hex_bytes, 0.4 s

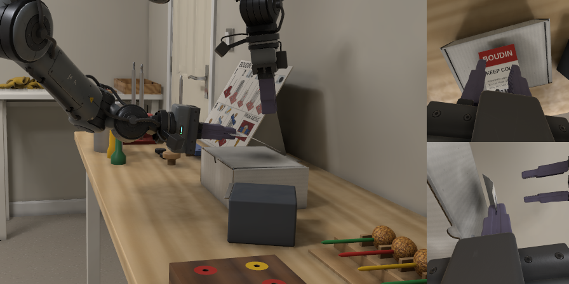R 38 188 1207, 96 10 27, 10 -99 3, 0. L 122 134 1232, 14 99 -2, -15 0 -99, 35. Base. Camera 1186, 1 17 99, 100 -3 0

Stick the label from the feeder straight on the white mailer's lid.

7FF75B8108D781C7FCFAC7D67ED9D6800800800A04800800800
